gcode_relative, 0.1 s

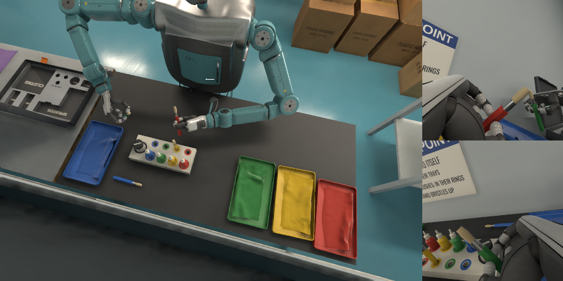R 437 -244 148, 1 81 -59, 99 -11 -13, 4, tips 18 33 106, 19 60 107, 6 44 64. L 406 -40 145, -3 -94 -33, -84 20 -50, 4, tips 18 -33 107, 18 -59 107, 6 -45 64. Base. Camera 803 213 1003, -38 -8 -92, -25 97 2

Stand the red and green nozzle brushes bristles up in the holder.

T1 G91 G1 X2.5 Y10.4 Z1.8 A2.3 B-3.0 C0.6 S0.0
T2 G91 G1 X2.3 Y4.2 Z0.2 A-1.8 B1.9 C1.9 S0.2
